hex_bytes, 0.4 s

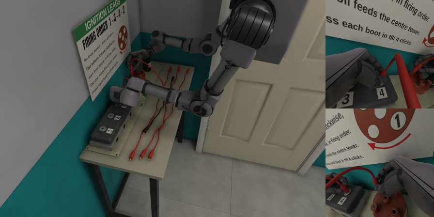R -174 711 1114, -26 56 -78, -96 -8 26, 9, tips 13 35 124, 22 60 125, 5 58 125, -12 43 56, -28 40 51. L -206 733 938, 17 58 80, 98 0 -21, 9, tips 16 -33 124, 21 -58 126, 5 -56 126, -12 -43 56, -28 -40 50. Base. Camera 1647, 0 68 74, 100 -1 0

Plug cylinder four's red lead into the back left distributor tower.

7B87D1838800800800FFF800800800800800800800800800800800800800800800800800800800800800FFF800800800800800800800800800800800800800800800800800800
